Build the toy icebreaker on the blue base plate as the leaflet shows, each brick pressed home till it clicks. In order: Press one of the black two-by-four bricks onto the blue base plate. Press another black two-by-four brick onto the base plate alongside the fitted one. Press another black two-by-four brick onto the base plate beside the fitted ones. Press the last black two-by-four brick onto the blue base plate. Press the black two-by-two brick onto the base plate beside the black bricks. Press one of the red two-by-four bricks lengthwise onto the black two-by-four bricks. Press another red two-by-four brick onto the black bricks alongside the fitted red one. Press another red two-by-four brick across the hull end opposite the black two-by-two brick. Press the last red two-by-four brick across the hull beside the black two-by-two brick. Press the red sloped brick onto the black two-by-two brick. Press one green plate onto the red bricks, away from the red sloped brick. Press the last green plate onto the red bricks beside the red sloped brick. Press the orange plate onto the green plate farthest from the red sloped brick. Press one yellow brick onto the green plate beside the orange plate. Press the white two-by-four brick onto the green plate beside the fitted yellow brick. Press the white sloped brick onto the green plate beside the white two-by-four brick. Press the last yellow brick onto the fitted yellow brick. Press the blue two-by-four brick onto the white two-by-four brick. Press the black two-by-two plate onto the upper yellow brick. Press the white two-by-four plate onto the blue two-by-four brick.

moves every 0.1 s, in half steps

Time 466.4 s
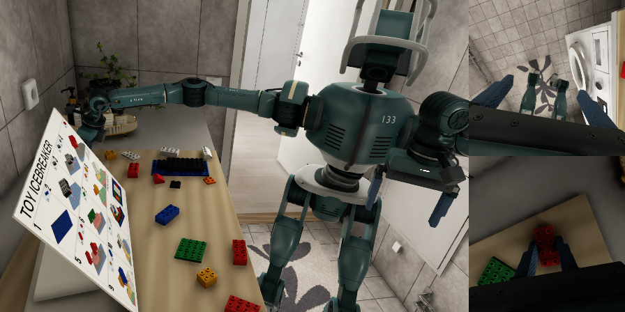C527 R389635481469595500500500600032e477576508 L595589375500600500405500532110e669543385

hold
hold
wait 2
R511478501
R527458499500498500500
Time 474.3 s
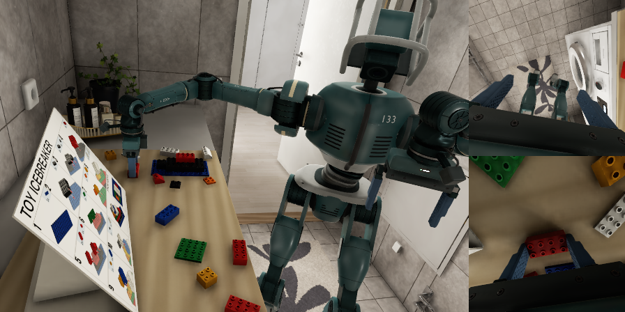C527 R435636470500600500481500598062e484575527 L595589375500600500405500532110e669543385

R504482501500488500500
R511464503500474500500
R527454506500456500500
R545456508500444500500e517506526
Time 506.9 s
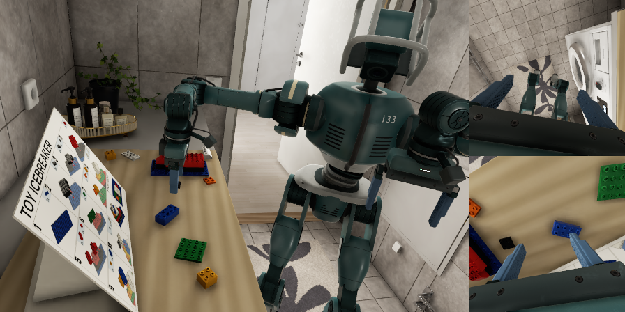C527 R476617429500600500500500400076e476574500 L595589375500600500405501532110e669544385

R538508399500510500500
R538512401500510500500e501500401
R538514401500508500500e507498403
R536516406498508501500e514500409
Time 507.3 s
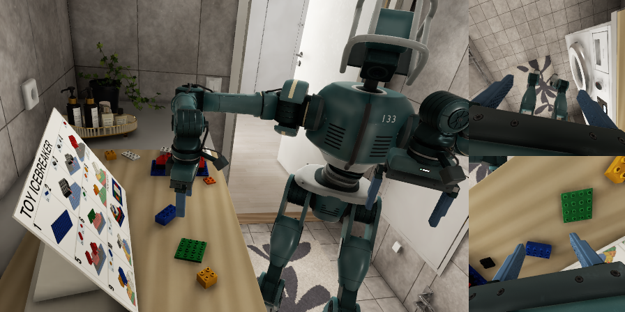C527 R485619405500600501493501400076e476575479 L595589375500600500405501532110e669544385

R532520418498508501500
R526524432498506501500
R518528454500504500500
R509530472500502500500
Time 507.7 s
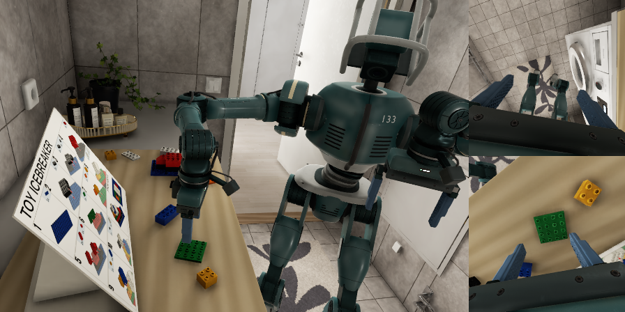C527 R491624391500600501488501401076e480576465 L595589375500600500405501532110e669544385

R504520488
R501508497
hold
hold
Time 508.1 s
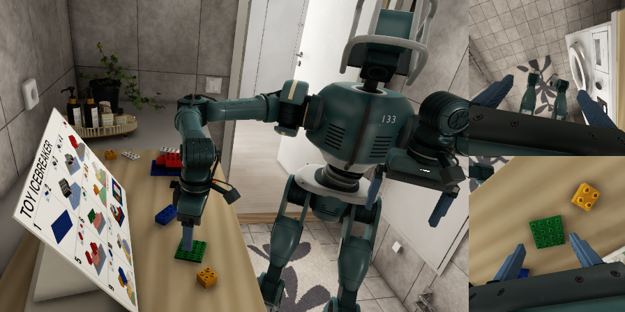C527 R492626389500600500488500401076e480577464 L595589375500600500405501532110e669544385

R499516498
R499532496
R499538496
R499534498
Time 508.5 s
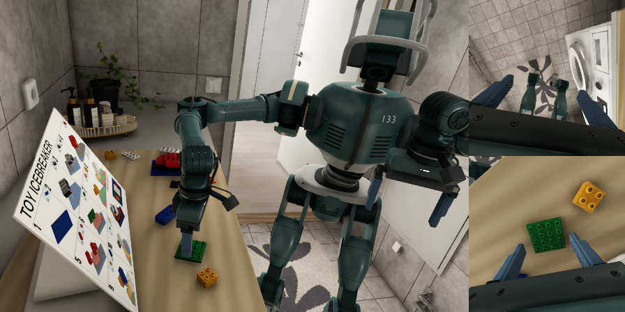C527 R492631389500600500488500401076e481579463 L595589375500600500405500532110e669544385

R500526500
R501518502
R500510500
hold
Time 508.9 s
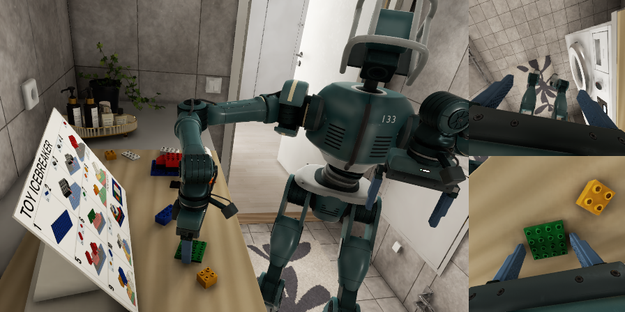C527 R492635389500600500488500401076e481581463 L595589375500600500405500532110e669544385

hold
R500500500500502500471
hold
hold
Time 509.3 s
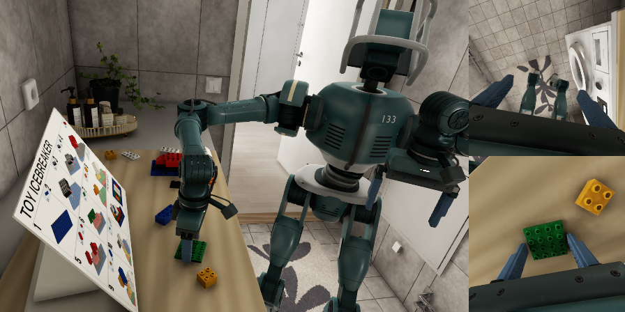C527 R492636389500600500487500401064e481581463 L595589375500600500405500532110e669544385

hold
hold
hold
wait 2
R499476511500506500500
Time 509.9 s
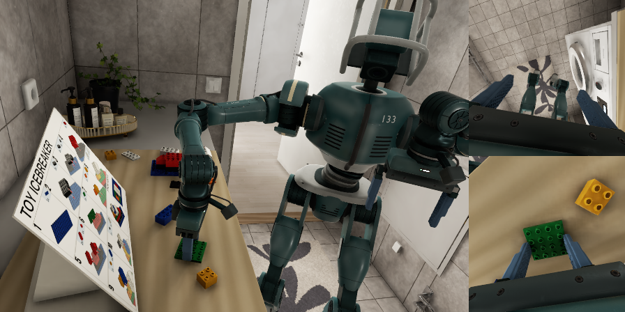C527 R492636389500600500487500401056e481581463 L595589375500600500405500532110e669544385

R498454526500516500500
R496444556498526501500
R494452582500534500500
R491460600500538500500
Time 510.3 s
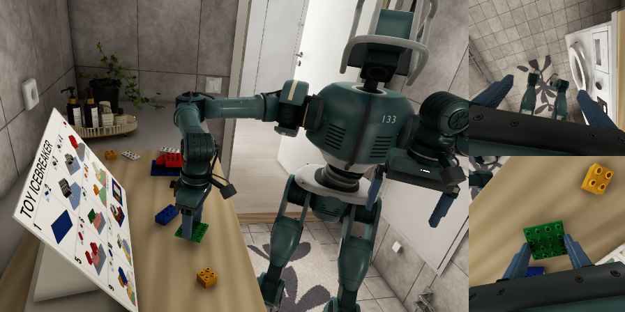C527 R491626399499600499471499404057e477577473 L595589375500600500405500532110e669544385

R491468604502538499500
R491474606502538499500
R492476608502540499500
R493480610502540499500
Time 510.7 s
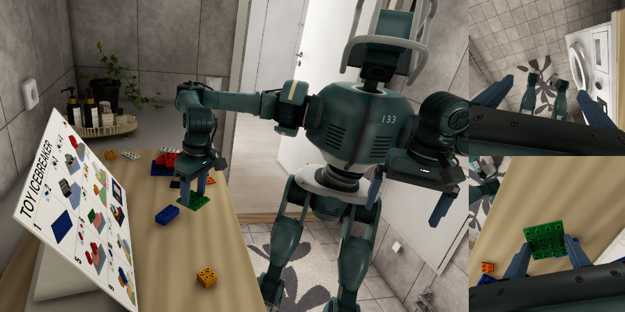C527 R489620421499600500445499416057e475575495 L595589375500600500405500532110e669544385

R493484610502538499500
R492488608502538499500
R490488609502540499500
R490490609500540500500e543498610
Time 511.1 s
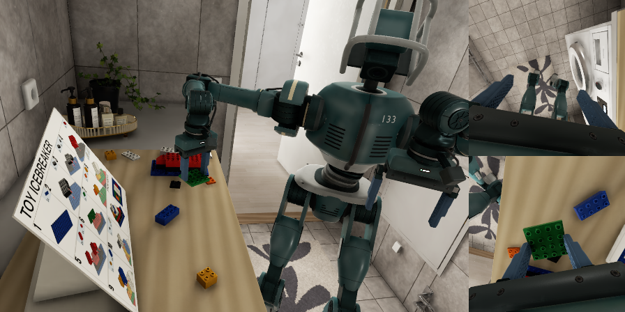C527 R486617444500600500424500435056e480573518 L595589375500600500405500532110e669544384

R491492611499538498500e553504609
R493496610501538497500e562506604
R492500608502538499500
R493506604503536501500
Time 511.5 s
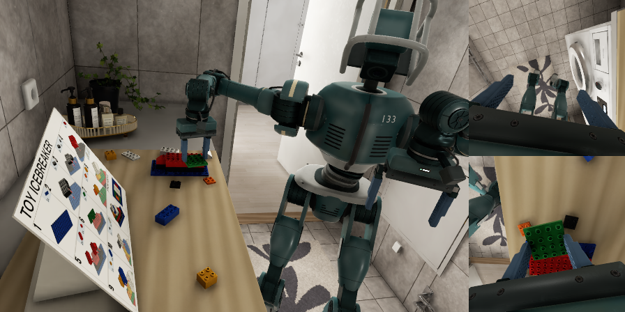C527 R484616467500600500409500458056e493574540 L595589375500600500405500532110e669544385

R491508594500532500500
R493514580500528500500e568504559
R496518563502524499500e553508544
R498522537502516499500
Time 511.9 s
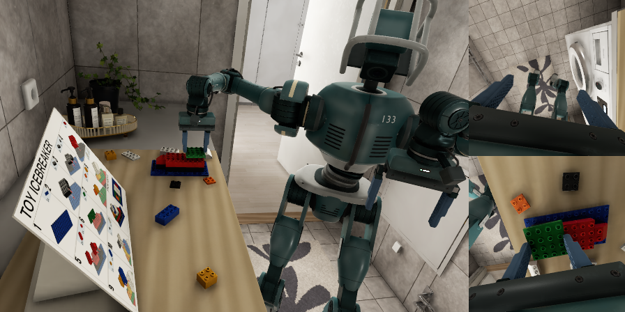C527 R483619483500600500402500478056e507574554 L595589375500600500405500532110e669544385

R498522520500510500500
R498516507
hold
hold
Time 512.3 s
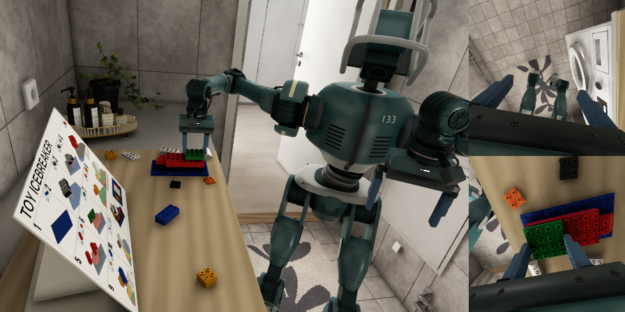C527 R482622486501600500402501483056e509575556 L595589375500600500405500532110e669544385

hold
hold
R501504502
R501508502
R501510502
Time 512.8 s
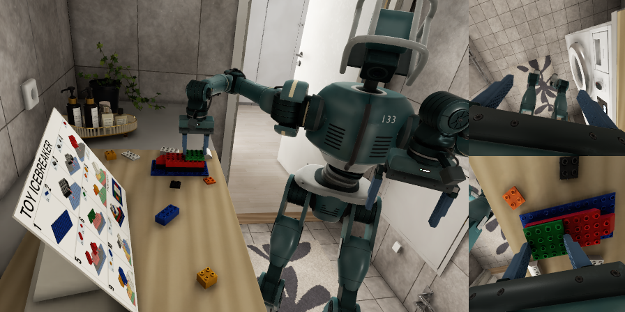C527 R482623486500600500402500483056e510575556 L595589375500600500405500532110e669544385

R500508500
R500512500
R500518500
R500524500
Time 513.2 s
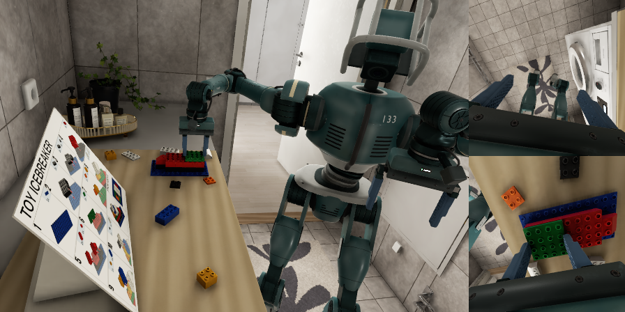C527 R482624486500600500402500483057e510574556 L596589375500600500405500532110e669544385

R500530500
R500536500
R500542500501500496500
hold
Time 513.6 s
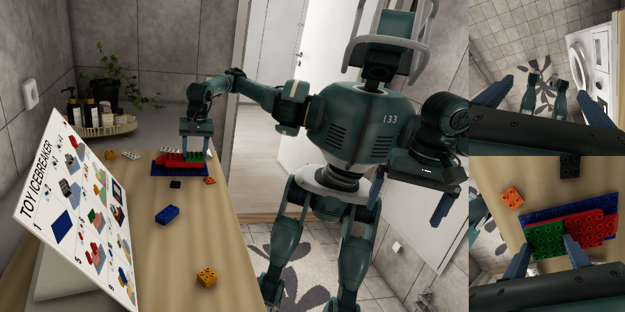C527 R482625486500600500402500483057e510574556 L596589375500600500405500532110e669544384

R500538500
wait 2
R500518500501500497500
R500502500500500500500e503506501
R500500500
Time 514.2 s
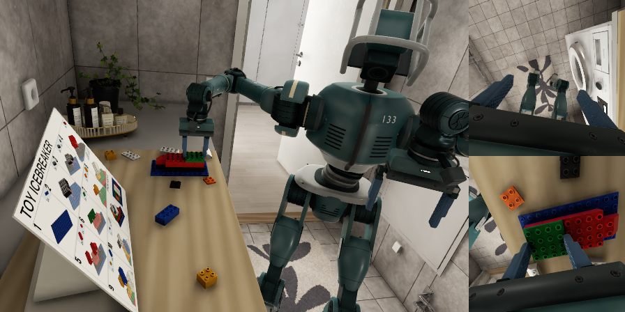C527 R482625486500600500402500483057e510575556 L595590375500600500405500532110e669544385

R500498500500500500514
hold
hold
hold
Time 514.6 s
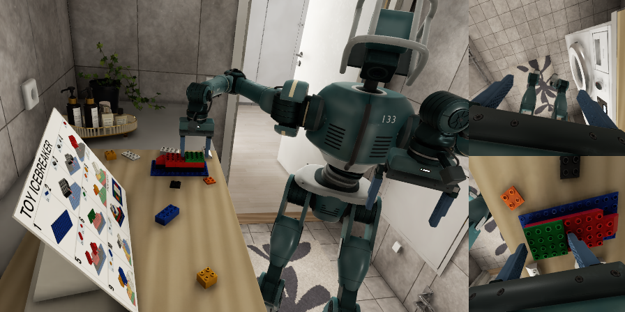C527 R482625486500600500402500483071e510575556 L595589375500600500405500532110e669544385

R498498501500502500500
R491482497500506500500
R474466492498512501460
R445468480496522501460
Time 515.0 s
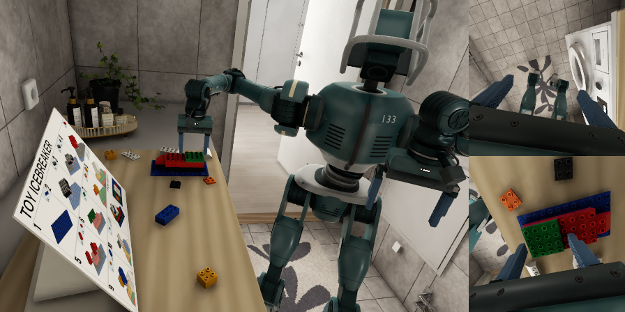C527 R481622486500600499401500485071e509574555 L595589375500600500405500532110e669544385

R415478472495530504460e453500465
R397490465493534504460e445502455
R396498465494534506463e449502456
R396504465494536506500
